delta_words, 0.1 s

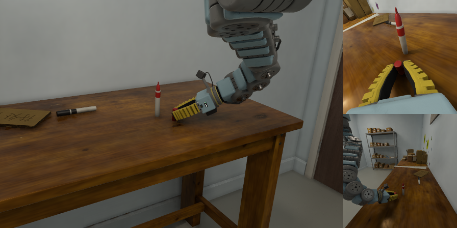R 31 391 1023, -86 49 9, 10 0 99, 14. Camera 414, 2 36 93, 100 -4 0

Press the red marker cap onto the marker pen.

R up 10 tipaway 0 close 8
